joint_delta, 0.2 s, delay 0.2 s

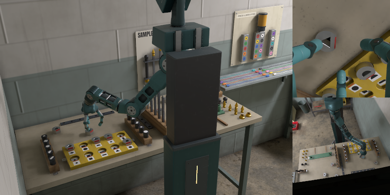R joints -44 32 74 -17 -70 -154, 486 344 76, -1 -1 -100, -95 -31 1, 72, tips 0 -44 152, 39 22 152, -38 22 152. Torso joints 707. Base. Camera -1160 579 990, 86 -30 -42, -35 -94 -3

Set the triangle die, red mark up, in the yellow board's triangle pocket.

R507553381509578494501t500500500i500500500m500500500 B500500500
